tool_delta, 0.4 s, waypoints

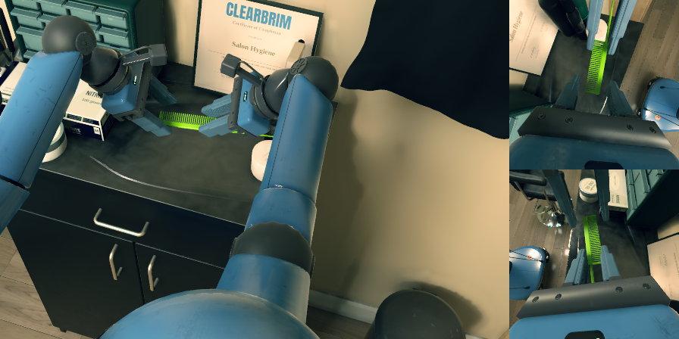R -27 761 714, -69 68 24, 9 -26 96, 26. L -107 756 719, 54 82 18, -7 26 -96, 50. Camera 935, 5 78 62, 100 -6 0

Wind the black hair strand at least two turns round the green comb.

R500500500500500500474 L458500462497498501500
